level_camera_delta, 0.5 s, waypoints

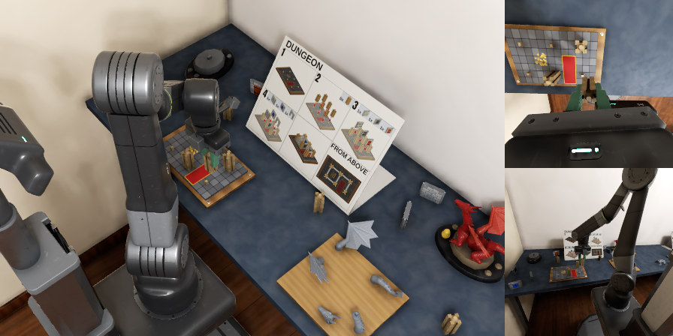R -117 1137 922, 1 100 0, 74 -1 -67, 23. Base. Camera 1271, -1 79 62, 100 1 0

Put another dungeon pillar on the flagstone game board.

R481553508501514502477 B500500500
